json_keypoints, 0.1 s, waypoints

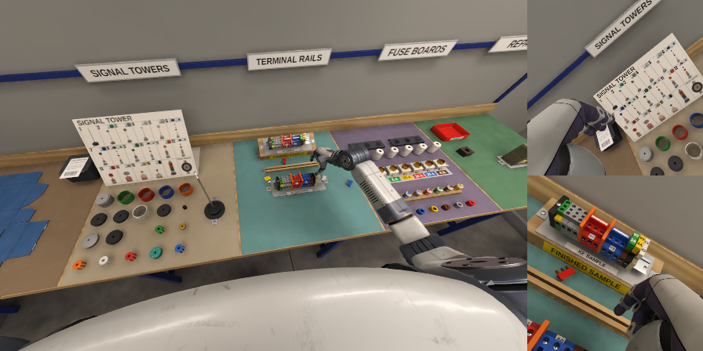R 576 -310 85, 8 19 -98, 100 1 8, 39, tips 15 10 124, 15 84 125, 7 43 74, -10 41 66, -22 39 59. L 378 506 522, 0 0 -100, -100 0 0, 96, tips 15 12 123, 21 -106 124, 4 -106 125, -13 -107 122, -28 -104 102. Base. Head -9 54. Camera 122 -11 702, 58 -9 -81, -15 -99 0
{"right": {"points": [566.5, -332.6, 202.2, 546.5, -310.1, 82.3, 605.6, -309.4, 87.3], "thumb": [14.6, 9.5, 124.1], "index": [14.5, 84.2, 125.3], "middle": [6.7, 43.5, 74.2], "ring": [-9.7, 40.5, 65.8], "little": [-21.6, 39.4, 59.4]}, "left": {"points": [378.4, 505.6, 641.8, 320.4, 505.7, 521.8, 436.4, 505.6, 521.8], "thumb": [15.0, 12.0, 123.1], "index": [21.1, -105.7, 124.2], "middle": [4.0, -106.2, 125.3], "ring": [-12.6, -106.9, 121.5], "little": [-28.2, -104.4, 102.2]}, "base": [0.0, 0.0, 0.000], "head": [-0.149, 0.950]}

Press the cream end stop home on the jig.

{"right": {"points": [567.0, -331.2, 185.5, 546.1, -309.9, 65.5, 605.8, -309.2, 70.1], "thumb": [14.5, 9.8, 124.2], "index": [14.6, 85.0, 125.3], "middle": [6.7, 43.5, 74.3], "ring": [-9.7, 40.6, 65.9], "little": [-20.7, 38.7, 60.0]}, "left": {"points": [378.1, 505.8, 641.8, 320.1, 505.8, 521.8, 436.1, 505.7, 521.8]}, "base": [0.1, 0.4, 0.000], "head": [-0.146, 0.950]}
